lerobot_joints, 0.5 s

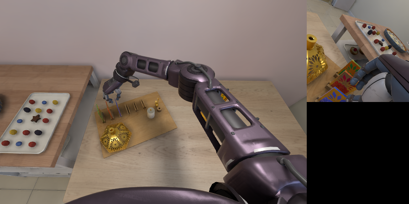R joints 77 -3 -95 53 121 -60 -70, 472 179 135, -4 5 -100, -40 91 6, 15, tips 13 25 105, 20 53 105, 5 54 106, -8 34 55, -18 33 50. Torso joints 671. Base. Head 0 56. Camera 123 -1 630, 56 0 -83, 0 -100 0
{"j1.pos": 77.0, "j2.pos": -3.4, "j3.pos": -95.1, "j4.pos": 53.4, "j5.pos": 120.7, "j6.pos": -60.0, "j7.pos": -69.6, "grip.pos": 19, "thumb_x.pos": 12.6, "thumb_y.pos": 25.3, "thumb_z.pos": 104.5, "index_x.pos": 19.8, "index_y.pos": 53.0, "index_z.pos": 105.2, "middle_x.pos": 5.1, "middle_y.pos": 53.5, "middle_z.pos": 105.6, "ring_x.pos": -8.0, "ring_y.pos": 33.5, "ring_z.pos": 55.3, "little_x.pos": -18.3, "little_y.pos": 33.2, "little_z.pos": 49.9, "t1.pos": 671.4, "forward.pos": 0.0, "left.pos": 0.0, "turn_left.pos": 0.0, "pan.pos": 0.0, "tilt.pos": 55.9}

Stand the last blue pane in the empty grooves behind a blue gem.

{"j1.pos": 75.6, "j2.pos": -3.4, "j3.pos": -95.3, "j4.pos": 53.0, "j5.pos": 119.7, "j6.pos": -58.8, "j7.pos": -70.1, "grip.pos": 19, "thumb_x.pos": 13.0, "thumb_y.pos": 24.9, "thumb_z.pos": 104.7, "index_x.pos": 19.8, "index_y.pos": 53.6, "index_z.pos": 105.1, "middle_x.pos": 5.1, "middle_y.pos": 53.6, "middle_z.pos": 105.6, "ring_x.pos": -8.1, "ring_y.pos": 34.2, "ring_z.pos": 54.5, "little_x.pos": -18.5, "little_y.pos": 33.8, "little_z.pos": 49.4, "t1.pos": 671.3, "forward.pos": 0.1, "left.pos": -0.1, "turn_left.pos": 0.0, "pan.pos": -0.1, "tilt.pos": 55.9}
